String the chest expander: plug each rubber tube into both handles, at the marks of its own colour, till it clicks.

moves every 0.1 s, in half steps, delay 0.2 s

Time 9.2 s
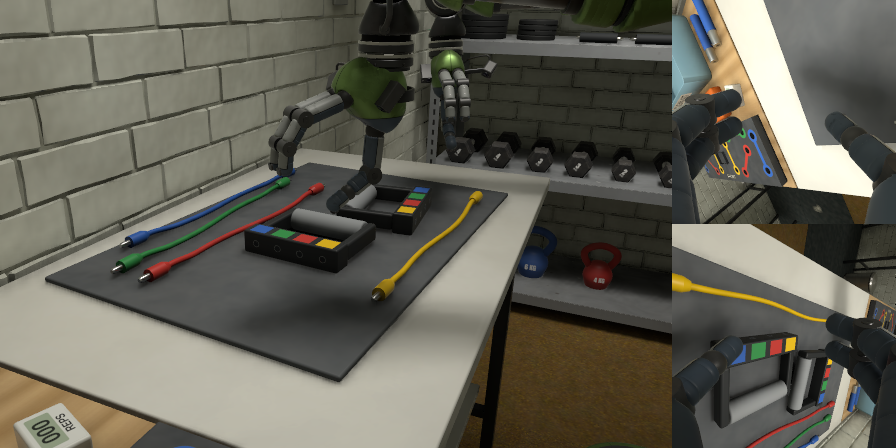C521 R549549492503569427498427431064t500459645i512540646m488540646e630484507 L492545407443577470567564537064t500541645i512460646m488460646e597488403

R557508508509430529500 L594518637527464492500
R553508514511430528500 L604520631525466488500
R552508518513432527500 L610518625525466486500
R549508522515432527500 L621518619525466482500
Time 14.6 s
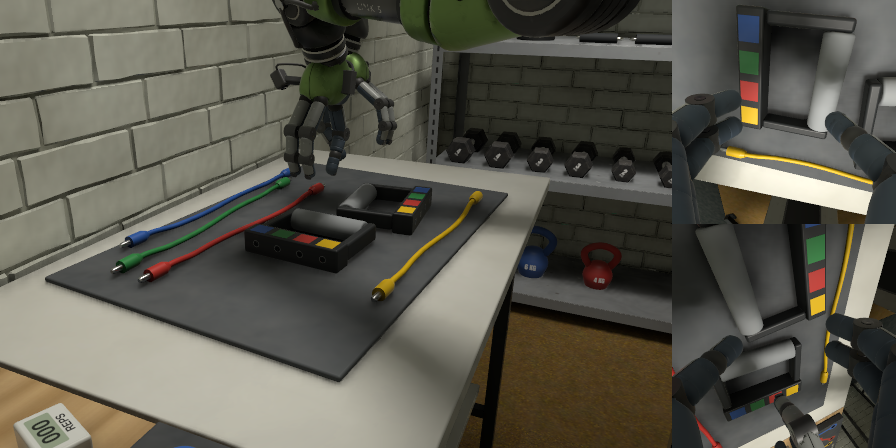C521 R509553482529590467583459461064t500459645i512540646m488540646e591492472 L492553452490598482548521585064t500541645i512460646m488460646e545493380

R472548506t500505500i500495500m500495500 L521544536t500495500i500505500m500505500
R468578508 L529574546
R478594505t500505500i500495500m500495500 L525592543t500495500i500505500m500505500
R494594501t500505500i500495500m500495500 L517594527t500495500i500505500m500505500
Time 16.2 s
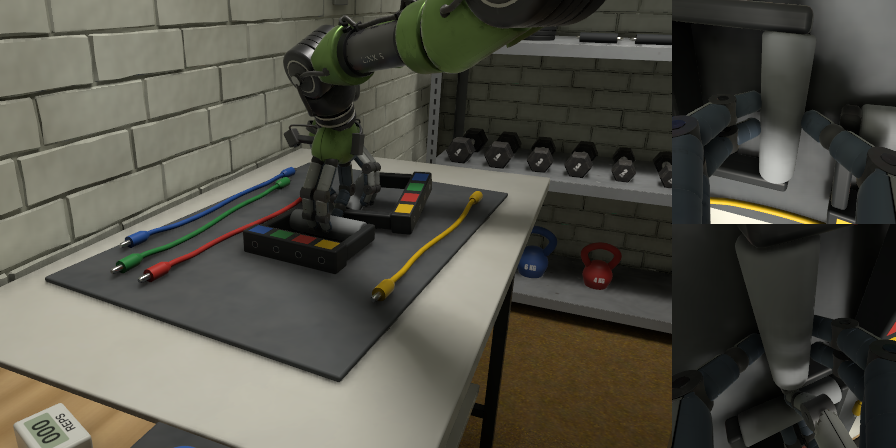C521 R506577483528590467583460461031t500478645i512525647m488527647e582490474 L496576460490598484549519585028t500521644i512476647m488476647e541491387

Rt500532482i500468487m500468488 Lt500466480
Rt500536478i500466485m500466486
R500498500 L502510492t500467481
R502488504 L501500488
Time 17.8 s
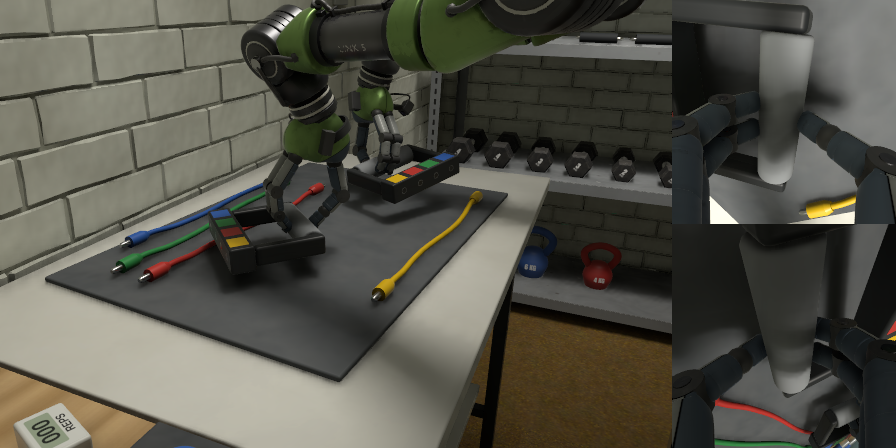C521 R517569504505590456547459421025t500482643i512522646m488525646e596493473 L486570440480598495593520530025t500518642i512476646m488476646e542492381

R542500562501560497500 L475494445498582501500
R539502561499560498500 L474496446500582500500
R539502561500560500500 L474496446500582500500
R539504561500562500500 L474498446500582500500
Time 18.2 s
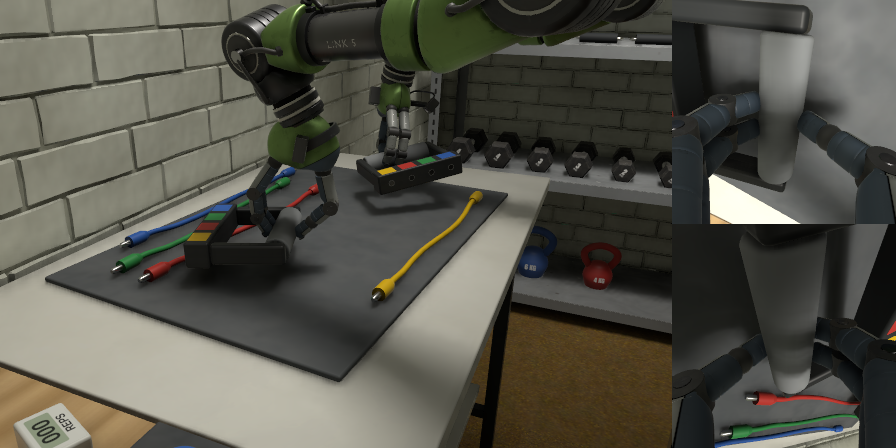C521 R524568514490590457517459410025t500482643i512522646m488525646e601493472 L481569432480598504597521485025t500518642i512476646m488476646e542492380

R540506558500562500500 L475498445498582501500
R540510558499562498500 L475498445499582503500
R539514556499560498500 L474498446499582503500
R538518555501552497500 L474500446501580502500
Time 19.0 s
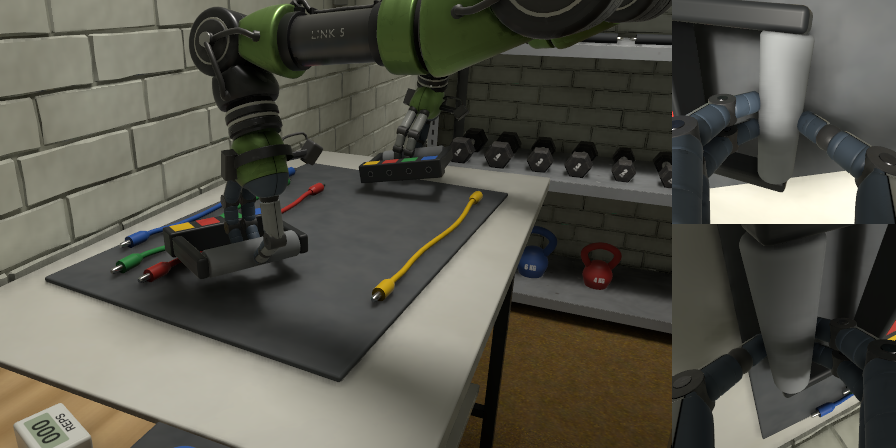C521 R535572533466590472460459418025t500482643i512522646m488525646e603493472 L472569415491598519548521415025t500518642i512476646m488476646e542493377

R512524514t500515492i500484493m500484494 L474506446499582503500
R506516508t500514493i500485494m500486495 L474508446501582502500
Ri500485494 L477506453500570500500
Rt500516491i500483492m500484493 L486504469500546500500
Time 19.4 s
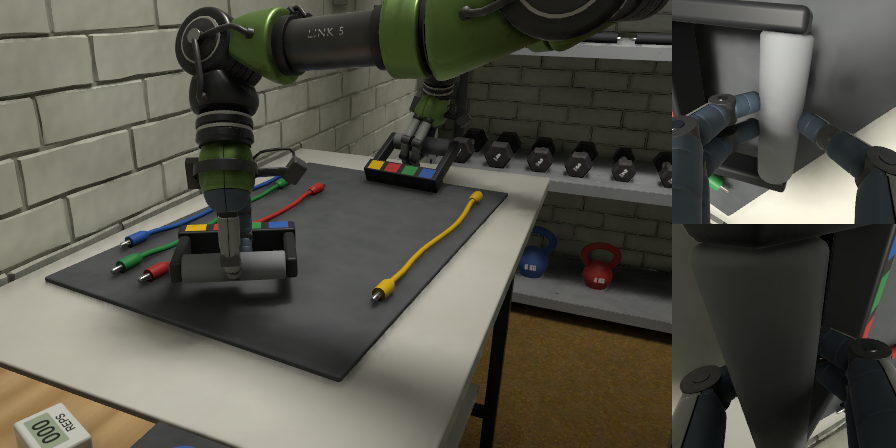C521 R537577537465590474455459421000t500504635i512503640m488504640e601493474 L467570405501598521498521402025t500518642i512476646m488476646e544493375

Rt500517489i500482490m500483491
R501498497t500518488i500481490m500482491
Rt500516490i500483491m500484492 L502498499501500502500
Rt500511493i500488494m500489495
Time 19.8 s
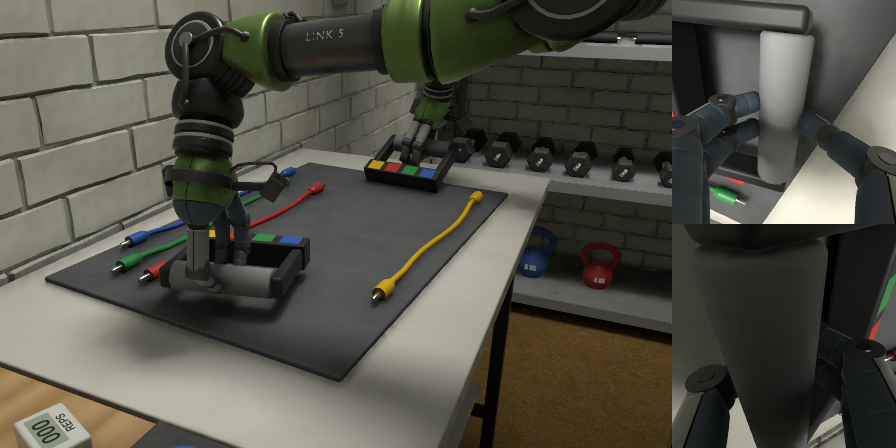C521 R538578538465590474455459421000t500504636i512502641m488503641e601493475 L465571402505598520479521404025t500518642i512476646m488476646e544493375

Rt500506497i500492497m500493498
Rt500502499i500496499m500497499
Rt500498502i500499501m500500501
R502492499t500492503i500504502m500505502 L497492490500506500500
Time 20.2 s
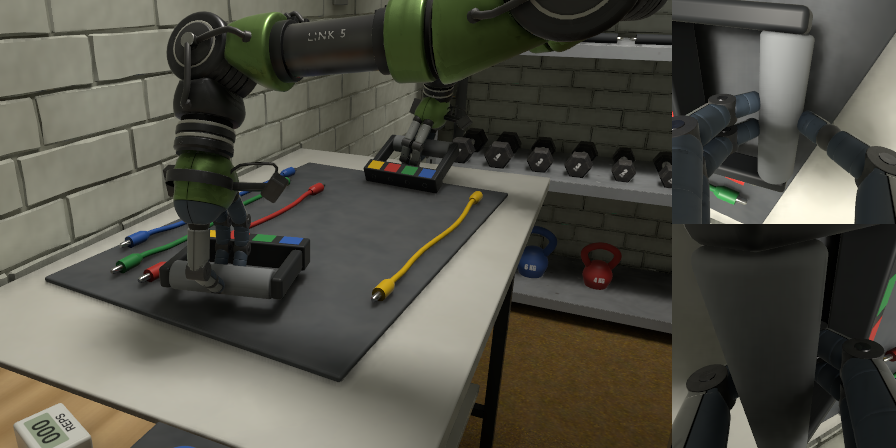C521 R537578537465590474455459421000t500504637i512502642m488503642e601493474 L465571402504598520479520404025t500518642i512476646m488476646e544493375

R502484499500502500500t500476506i500519504m500519504 L492484481500514500500
R502474499500504500500t500463506i500530504m500531504 L483490464502528499500
R502464499500506500500t500461505i500530503m500531503 L474504446502538499500
R503458501500508500500t500470502i500522501 L473522444502542499500
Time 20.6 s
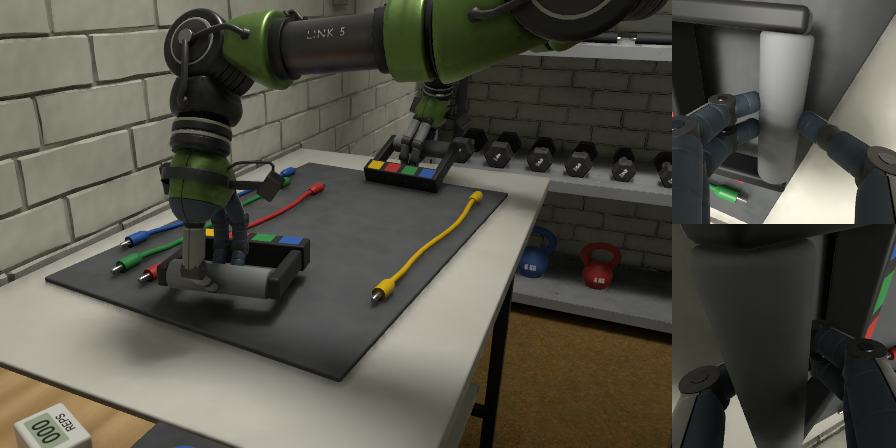C521 R537576537465590474455459421004t500491641i512511646m488512645e601493474 L464570400505598519475520405025t500518642i512476646m488476646e544493375

R503456501500508500500t500480500m500510500 L478536455501536502500
R503456501500508500500 L489538474501526502500
R504456503500508500500i500502499m500500499 L495536487
R505456504t500501500 L499524494
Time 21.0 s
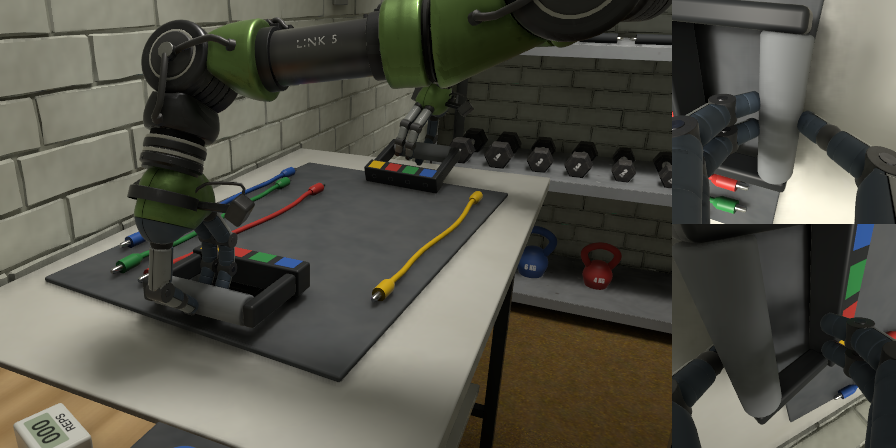C521 R538570538464590475451459423066t500454645i512537648m488538648e602493473 L460574392510598519456521413025t500518642i512476646m488476646e543493374

R504458507501506502500t500505501
R505458509500506500500t500508502i500499500
R503460510500508500500t500509501
R502464512500508500500t500508501
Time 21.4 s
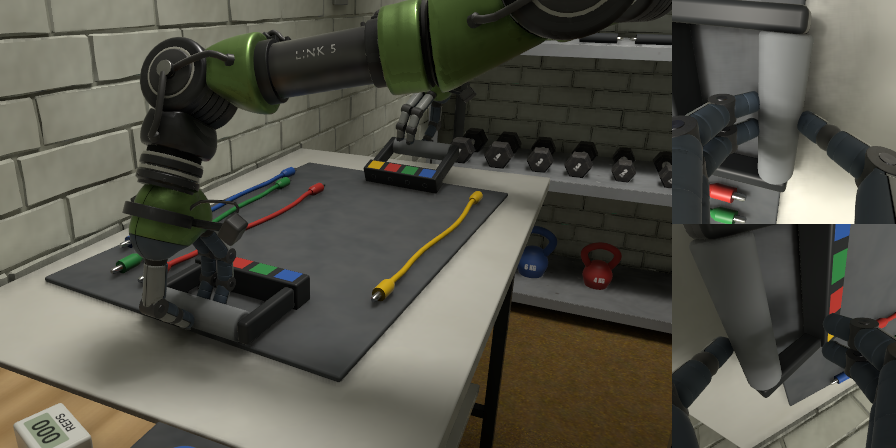C521 R538563539462590477449459425068t500453645i512538647m488537647e603493472 L460577391510598519452521415025t500518642i512475646m488476646e542493374

R502474512t500505500
R503484510
hold
hold
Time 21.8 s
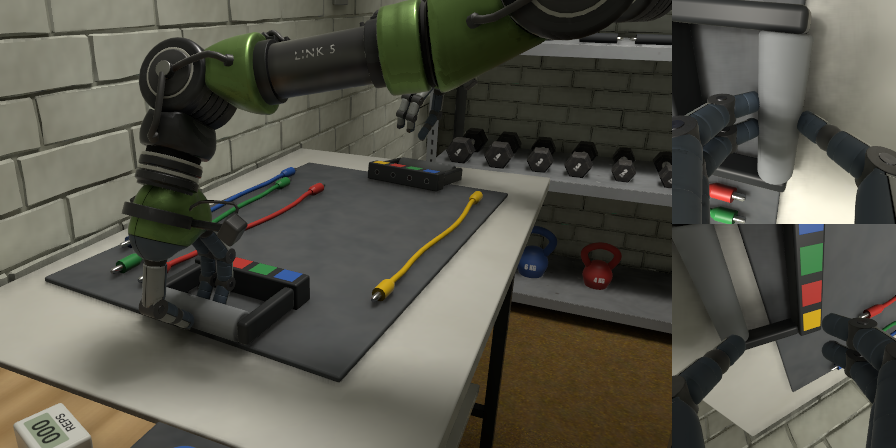C521 R539558541462590478446459427059t500461646i512537647m488537647e603493472 L460577391510598519452522415025t500518642i512475646m488476646e542493374

hold
hold
hold
hold
R498498496
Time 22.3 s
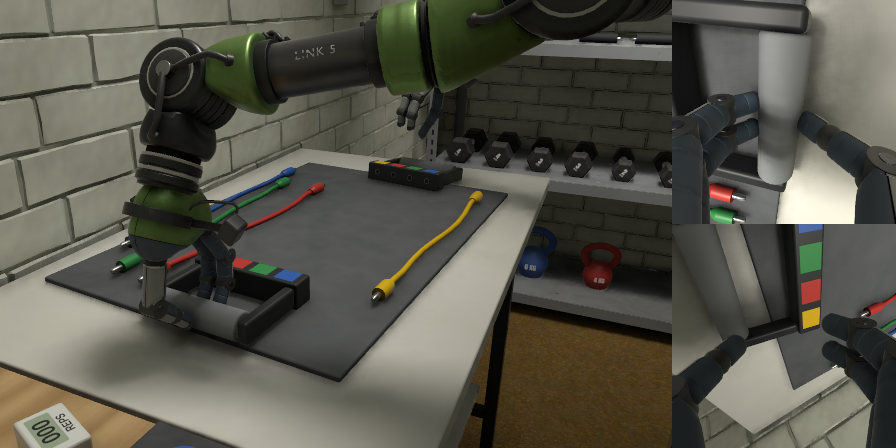C521 R539558542462590478446459427058t500462646i512537647m488537647e603493472 L460577391510598519452522415025t500518642i512475646m488476646e542493374

hold
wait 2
R517508518500504500500t500505500i500495500m500495500
R532520540500506500500
R541546551500508500500t500505500i500495500m500495500
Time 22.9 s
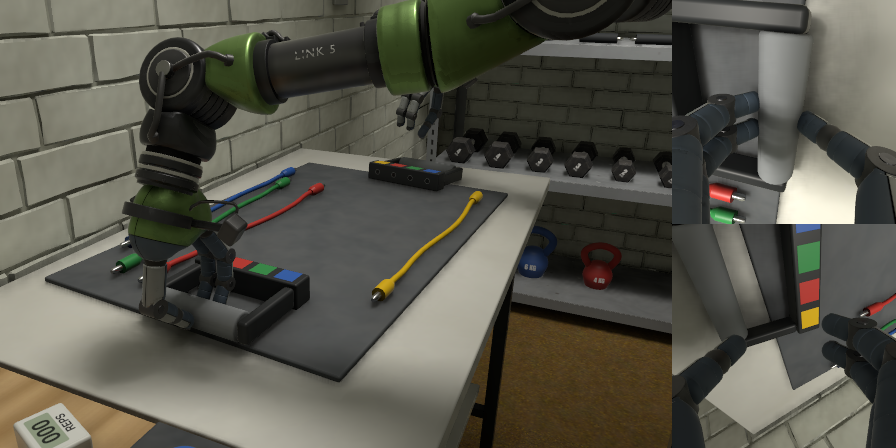C521 R539558541462590478446459427058t500462646i512537647m488537647e603493472 L460577391510598519452522415025t500518642i512475646m488476646e542493374

R537568544500508500500t500506500i500494500m500495500
R522580525t500506500i500494500m500495500
R507578505t500506500i500494500m500495500
R499562494t500506500i500494500m500495500
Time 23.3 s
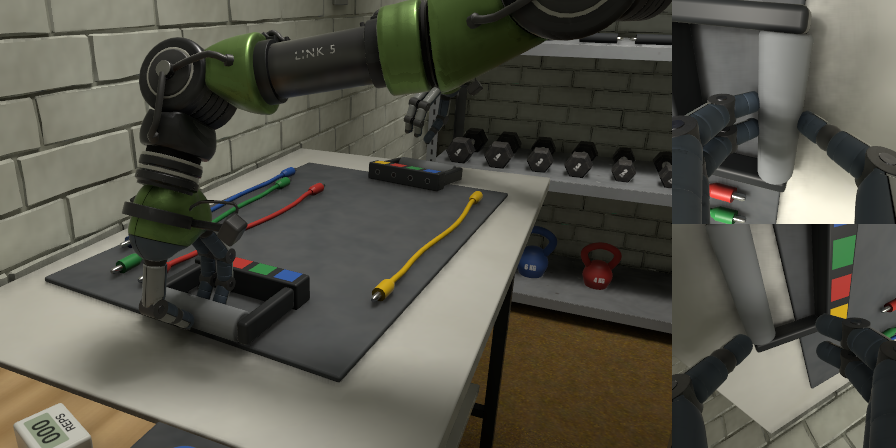C521 R544565549460590479443459429046t500468646i512531647m488531647e601493476 L460577391510598519452522415025t500518642i512475646m488476646e542493374

R494544489t500506500i500494500m500495500
R495528491t500506500i500494500m500495500
R497518495t500506500i500494500m500495500
Rt500506500i500494500m500495500
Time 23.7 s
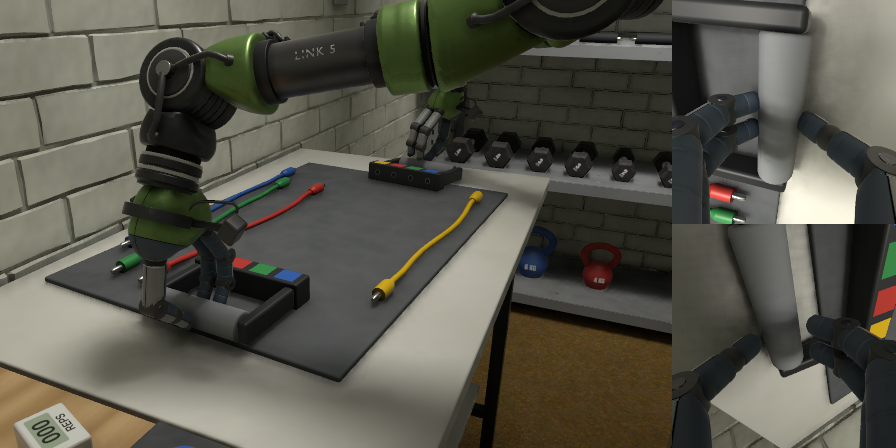C521 R545576549460590480442459430032t500476646i512524647m488526647e600493478 L460577391510598519452522415025t500518642i512475646m488476646e542493374

R501504497t500500499i500497500m500495500
Ri500498499m500495500
Rt500508498i500493498m500496499
Rt500509498
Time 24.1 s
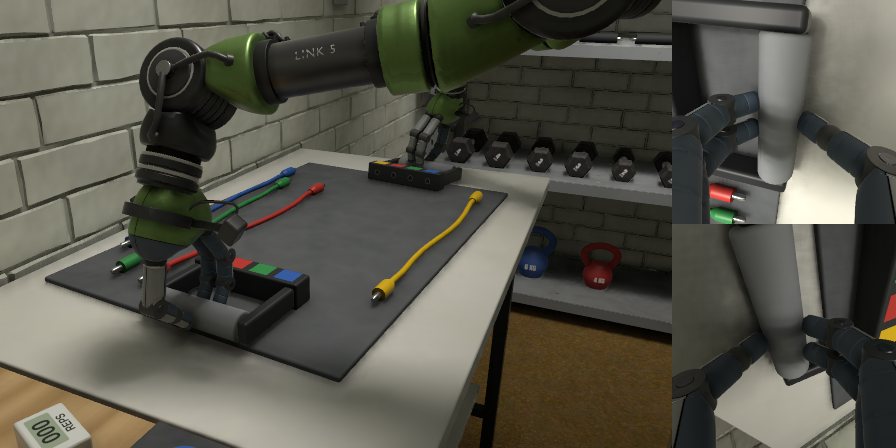C521 R544577549460590480442459430026t500479646i512521648m488521647e600492478 L460577391510598519452522415025t500518642i512475646m488476646e542493374

hold
R500492496
R498480492t500506498
R490458481502492499500m500496498
R480444467502484499500m500497499
R468460449500478500500t500504499i500497499
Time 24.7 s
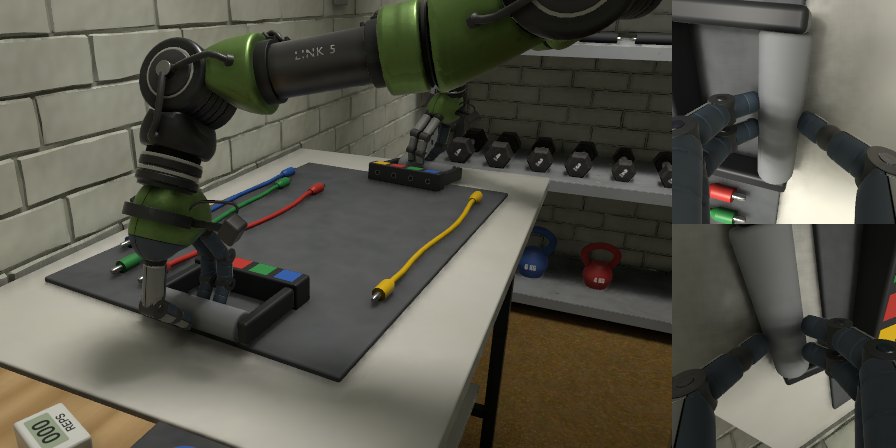C521 R544576549460590480442459430021t500482645i512520647m488520646e600493478 L460577391510598519452521415025t500518642i512475646m488476646e542493374

R464490440500476500500m500498500
R469522446500480500500t500503499i500497499
R479538464500484500500t500501502i500498501m500498501
R488540481i500498501m500498501
